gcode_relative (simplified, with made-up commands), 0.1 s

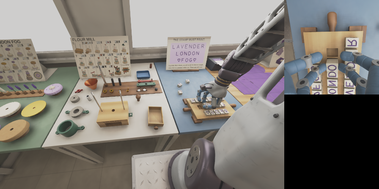R 610 -205 53, -8 10 -99, 100 1 -8, 33, tips 18 -25 130, 18 24 131, -18 21 147, -18 -19 147. Base. Camera 322 182 489, 67 -7 -73, -10 -99 0

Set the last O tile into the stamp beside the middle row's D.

G91 G1 X-0.2 Y0.6 Z-0.9 A-1.5 B-1.5 C-0.1 S33.4
